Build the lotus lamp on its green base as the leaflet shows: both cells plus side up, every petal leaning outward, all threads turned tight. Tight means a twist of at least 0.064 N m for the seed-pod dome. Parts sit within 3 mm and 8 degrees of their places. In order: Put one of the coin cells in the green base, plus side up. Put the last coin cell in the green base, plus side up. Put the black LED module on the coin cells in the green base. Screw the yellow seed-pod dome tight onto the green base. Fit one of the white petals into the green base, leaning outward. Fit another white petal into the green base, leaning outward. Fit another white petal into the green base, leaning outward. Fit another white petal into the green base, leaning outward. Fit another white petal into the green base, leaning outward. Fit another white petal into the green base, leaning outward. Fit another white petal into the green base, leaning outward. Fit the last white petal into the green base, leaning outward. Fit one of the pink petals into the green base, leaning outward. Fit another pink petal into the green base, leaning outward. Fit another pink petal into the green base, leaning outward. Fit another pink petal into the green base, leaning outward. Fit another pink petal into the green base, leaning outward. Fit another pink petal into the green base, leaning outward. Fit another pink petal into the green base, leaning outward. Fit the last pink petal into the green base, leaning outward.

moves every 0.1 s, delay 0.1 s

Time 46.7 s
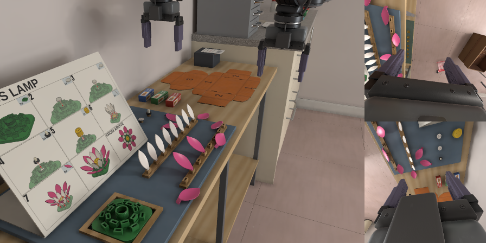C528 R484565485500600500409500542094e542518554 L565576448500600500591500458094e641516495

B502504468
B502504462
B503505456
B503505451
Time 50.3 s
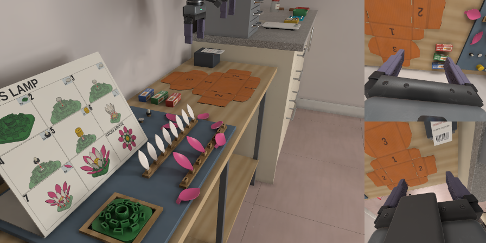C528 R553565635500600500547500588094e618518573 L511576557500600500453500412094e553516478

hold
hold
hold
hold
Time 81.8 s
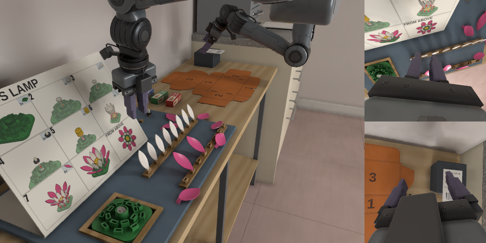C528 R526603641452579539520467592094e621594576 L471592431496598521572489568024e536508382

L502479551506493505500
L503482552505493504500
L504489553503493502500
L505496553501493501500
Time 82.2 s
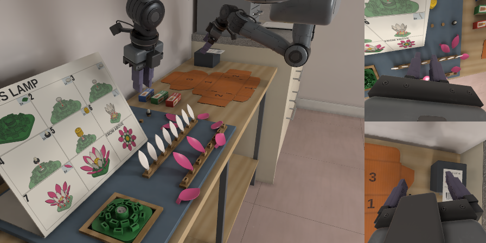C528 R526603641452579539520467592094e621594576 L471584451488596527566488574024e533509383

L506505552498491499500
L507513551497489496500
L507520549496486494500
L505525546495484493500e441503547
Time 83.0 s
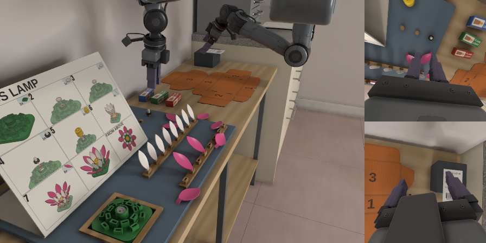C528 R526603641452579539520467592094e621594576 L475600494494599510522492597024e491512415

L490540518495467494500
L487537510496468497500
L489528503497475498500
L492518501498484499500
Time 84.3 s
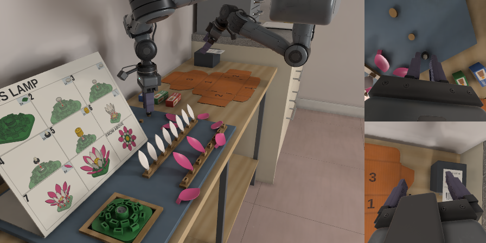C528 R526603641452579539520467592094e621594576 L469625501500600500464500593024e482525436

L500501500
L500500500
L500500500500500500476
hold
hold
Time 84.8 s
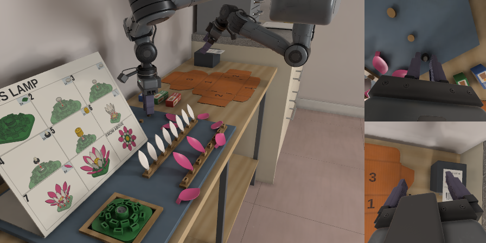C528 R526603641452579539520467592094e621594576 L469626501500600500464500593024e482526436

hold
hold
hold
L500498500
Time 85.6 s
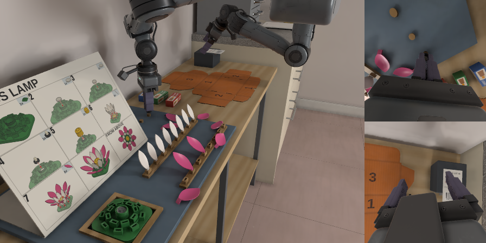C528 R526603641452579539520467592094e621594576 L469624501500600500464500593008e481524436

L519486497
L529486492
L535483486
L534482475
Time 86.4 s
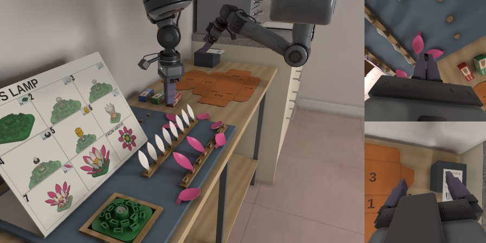C528 R526603641452579539520467592094e621594575 L489610482500600500464500593008e490518416

L498493449
L495496449
L493497449
L490498449
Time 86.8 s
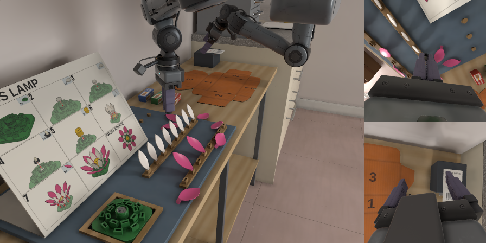C528 R526603641452579539520467592094e621594575 L488607460500600500464500593008e508513397

L489500449
L488501450e534494481
Re500500501 L487502450e531497486
L486503451e525498489
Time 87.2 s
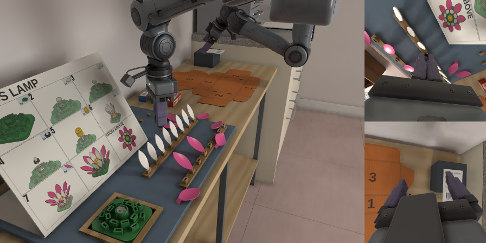C528 R526603641452579539520467592094e621594576 L484607440500600500464500593008e525509387

L485504451
L485506450
L485507451
L485508451
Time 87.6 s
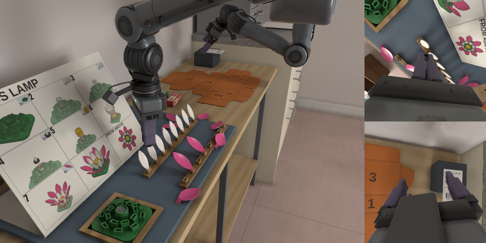C528 R526603641452579539520467592094e621594576 L477609416500600500464500593008e534508383

L485509451e502502499
L487511451
L488511452
L489509453
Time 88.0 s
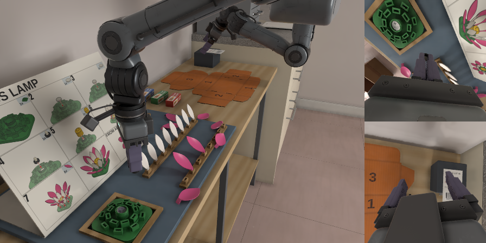C528 R526603641452579539520467592094e621594576 L471613394500600500464500593008e535508383

L491506456
L493504464
L495504474
L497505485
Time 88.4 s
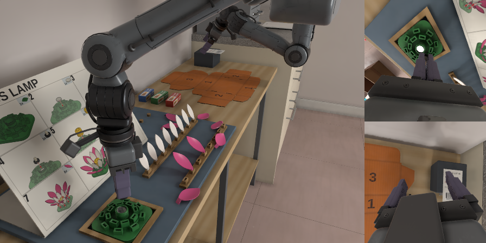C528 R526603641452579539520467592094e621594576 L468616378500600500464500593008e531508384

L499507494
L499506499
L500503500
hold
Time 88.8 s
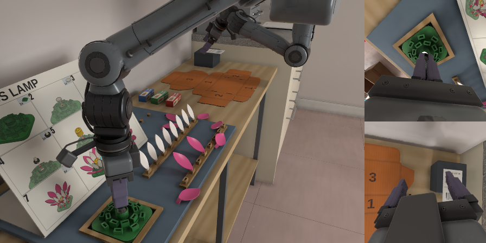C528 R526603641452579539520467592094e621594576 L467618374500600500464500593008e529509385

hold
hold
L500502500
L500504500
L500505500
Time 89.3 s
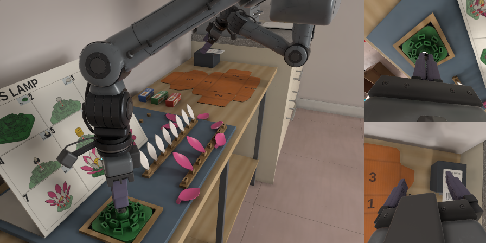C528 R526603641452579539520467592094e621594576 L467619374500600500464500593008e528509385

L500505500
L501504501
L502504502
L503505502
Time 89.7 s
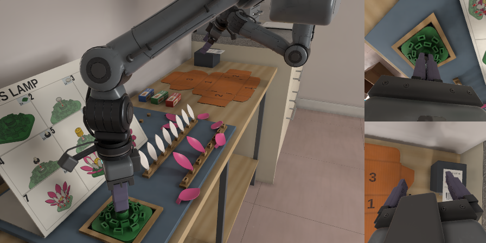C528 R526603641452579539520467592094e621594576 L467620374500600500464500593008e528509385

L503506502
L503507502
L502508502
L502508502
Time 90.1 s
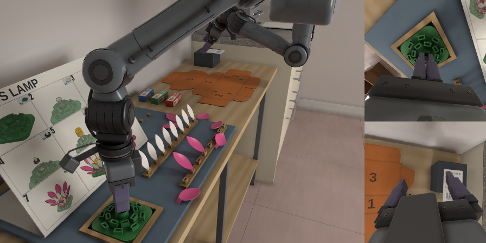C528 R526603641452579539520467592094e621594576 L467621374499600500464500593008e528509385

L503509503
hold
hold
hold
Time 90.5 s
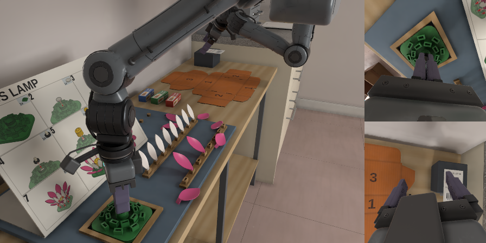C528 R526603641452579539520467592094e621594576 L467622374499600500464500593008e528509385

L501504501
L500502500501500499510
L499501500500500499506
hold
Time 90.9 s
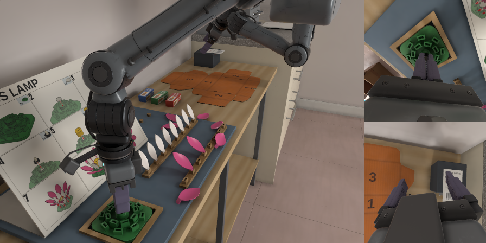C528 R526603641452579539520467592094e621594576 L467622374500600500464500593008e527509385

hold
hold
L500496499
L500492499
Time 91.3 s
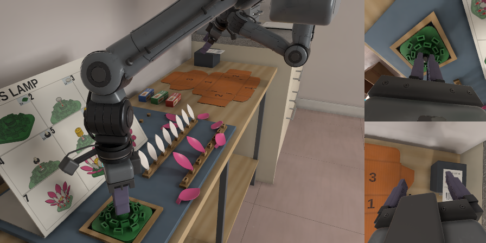C528 R526603641452579539520467592094e621594576 L467622374500600500464500593014e526510386

L500491499
L500492500
L500495501
hold
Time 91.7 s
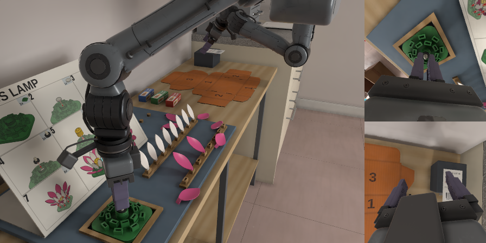C528 R526603641452579539520467592094e621594576 L467619373500600500464500593014e528509385

hold
L500500500500500500486
hold
hold
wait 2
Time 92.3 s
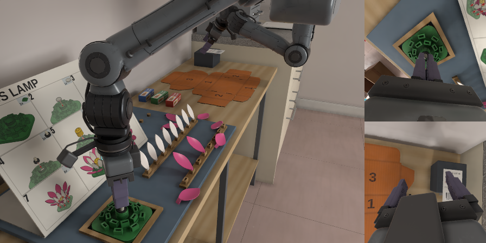C528 R526603641452579539520467592094e621594576 L467618374500600500464500593008e528508385

hold
hold
L500502500
L500504500
L501505501
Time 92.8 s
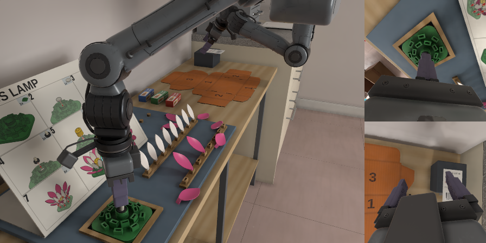C528 R526603641452579539520467592094e621594576 L467619374500600500464500593000e528509385

L501505501
L502505502
L503506503
L504508503
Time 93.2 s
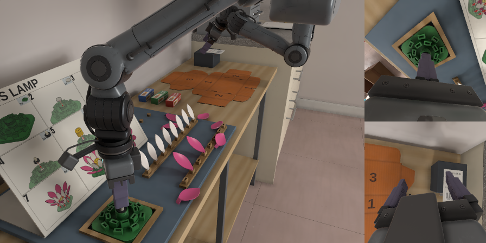C528 R526603641452579539520467592094e621594576 L467620374500600500464500593000e528509385

L504510504
L505511505
L506513505
L506515506
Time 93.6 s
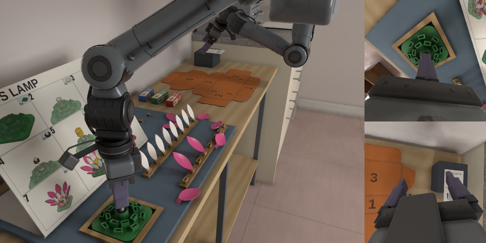C528 R526603640452579539520467592094e621594576 L467620374499600499464500593000e528508385

L507517507
Re500499501 L508518507e497506501
L509520508
L510520508
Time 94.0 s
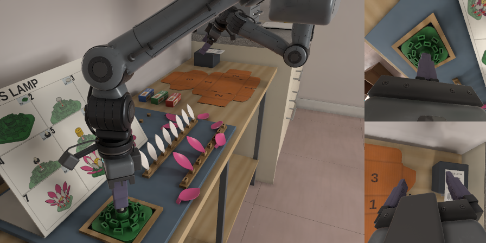C528 R525603640452579539520467592094e621594576 L467620374499600499464500593000e529509385

hold
hold
L508514506
L505508504
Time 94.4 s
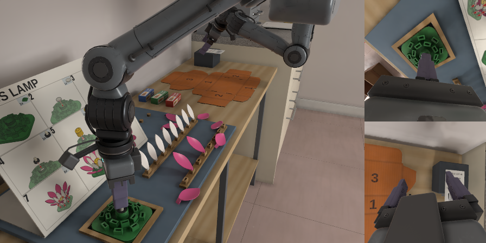C528 R525603640452579538520467592094e621594575 L467620374499600499464501593000e529509384

L503501502
L501495501501500499540
L501490502502497499540
L502487506502492497540
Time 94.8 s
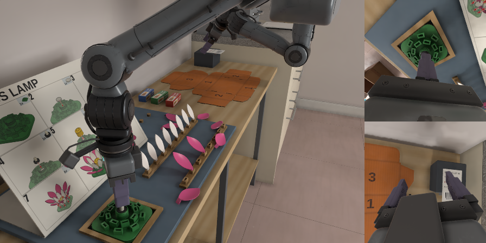C528 R526603641452579539520466592094e621594576 L467619375500600500463500593000e529509385

L507490516504484494540
L512494528507477492538
L516491538509473492500
L518484544510470493500e518501495
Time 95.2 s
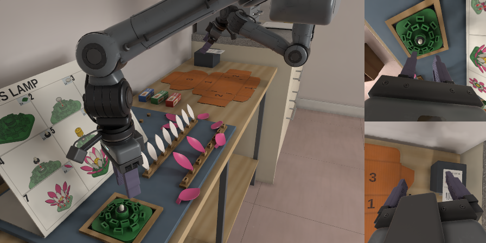C528 R526603641452579539520467592094e621594576 L471614383508599509440497580046e529509385

L517479546510472494500e523501492
L515477547509475496500e527502493
L512477547508477498500
L510477547507478499500e526496493
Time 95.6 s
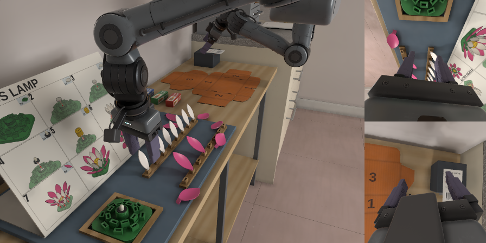C528 R526603641452579539520467592094e621594576 L478605404507596526413494548048e539509381

L507477548506480499500e521498496
Re501500500 L504477548505480500500
L502479549504480501500e515505497
L500480549504481501500e508508498
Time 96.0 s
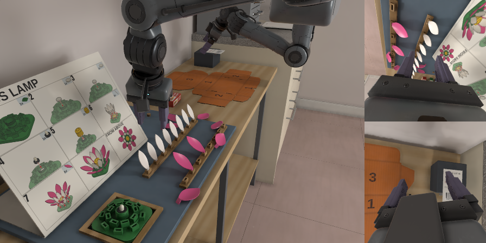C528 R526603641452579539520467592094e621595577 L481596422500594533403492522048e549509379

L498483549504481500500e499510499
L495484549503480500500e491508501
L493487550502480500500
L491489550501480500500
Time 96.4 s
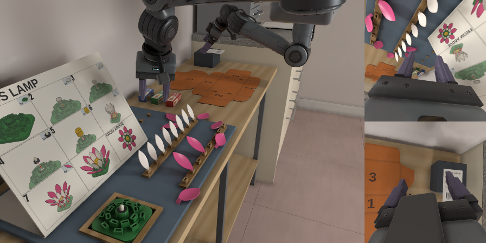C528 R526603641452579539520467592094e621594576 L479587446487593536401490488048e549512379

L488492549500479500500
L485494548500478500500
L483498548500477499500
L481502546499477498500
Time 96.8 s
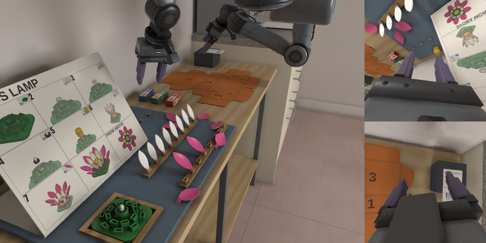C528 R526603641452579539520467592094e621594576 L475584465477593530408490462048e532511384

L478507544498476498500
Re499500500 L475512542498474497500e435493551
L473518536498474495500e442494555
L470523529497474493500e452497556
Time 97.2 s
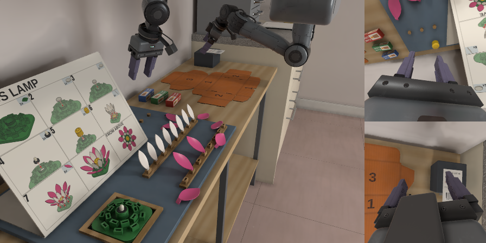C528 R526603641452579539520466592094e621594576 L464588487472594517431492428048e502509402

L470530520497475491500
L470535511497476490500
L472538499498479489500
L474539491499482488500
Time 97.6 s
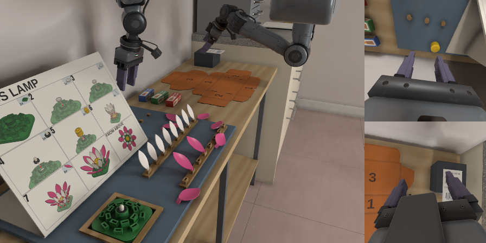C528 R526603641452579539520466592094e621594576 L450602494482598503461496408048e485510424

L478536486499485489500
L482530485500488491500
L487521488500492494500
L492514492500495496500
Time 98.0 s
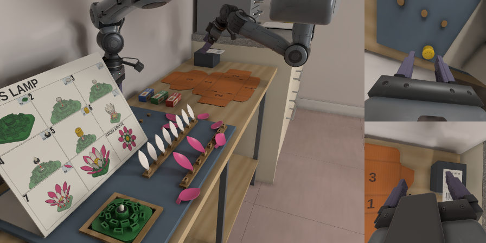C528 R526603641452579539520467592094e621594576 L441617488497600500481500402048e481517433

L496507496e497500506
hold
hold
L500500500500500500500
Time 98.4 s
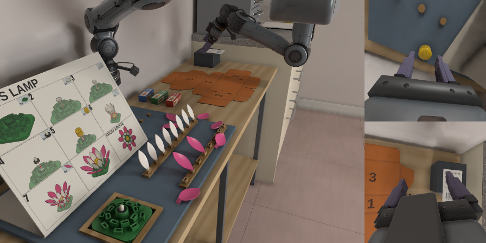C528 R526603641452579539520467592094e621594575 L440619487500600500484500401048e481517435

hold
L500501500
L501505500
L501510500
L501513501
